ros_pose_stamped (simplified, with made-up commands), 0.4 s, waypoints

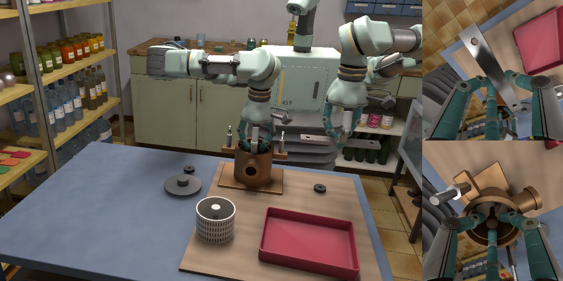R 397 -173 994, 0 0 -100, 38 -93 0, 30, tips 0 -23 146, 19 11 147, -20 11 147. L 501 18 1087, 0 1 -100, 99 -13 0, 14, tips 0 32 146, 5 -5 143, -4 -5 145. Base. Camera 1276 -262 1446, -90 -4 -44, -5 100 3
right_pose: {position: {x: 0.3970, y: -0.1729, z: 0.9937}, orientation: {x: -0.981, y: -0.193, z: -0.001, w: 0.000}}
right_gripper: {position: 0.0298}
right_thumb: {thumb_x: 0.0000, thumb_y: -0.0233, thumb_z: 0.1462}
right_index: {index_x: 0.0194, index_y: 0.0109, index_z: 0.1467}
right_middle: {middle_x: -0.0202, middle_y: 0.0113, middle_z: 0.1466}
left_pose: {position: {x: 0.5012, y: 0.0184, z: 1.0873}, orientation: {x: -0.753, y: -0.658, z: -0.002, w: 0.002}}
left_gripper: {position: 0.0143}
left_thumb: {thumb_x: 0.0000, thumb_y: 0.0316, thumb_z: 0.1456}
left_index: {index_x: 0.0052, index_y: -0.0049, index_z: 0.1434}
left_middle: {middle_x: -0.0044, middle_y: -0.0050, middle_z: 0.1449}
base: {forward: 0.0000, left: 0.0000, turn_left: 0.000}

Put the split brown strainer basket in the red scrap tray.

right_pose: {position: {x: 0.3975, y: -0.1732, z: 0.9932}, orientation: {x: -0.981, y: -0.193, z: -0.001, w: 0.000}}
right_gripper: {position: 0.0177}
right_thumb: {thumb_x: 0.0000, thumb_y: -0.0178, thumb_z: 0.1472}
right_index: {index_x: 0.0129, index_y: 0.0076, index_z: 0.1468}
right_middle: {middle_x: -0.0136, middle_y: 0.0085, middle_z: 0.1467}
left_pose: {position: {x: 0.5014, y: 0.0185, z: 1.0885}, orientation: {x: -0.753, y: -0.658, z: -0.003, w: 0.002}}
left_gripper: {position: 0.0259}
left_thumb: {thumb_x: 0.0000, thumb_y: -0.0009, thumb_z: 0.1294}
left_index: {index_x: -0.0257, index_y: 0.0142, index_z: 0.1124}
left_middle: {middle_x: 0.0281, middle_y: 0.0170, middle_z: 0.1100}
base: {forward: 0.0000, left: -0.0001, turn_left: 0.000}
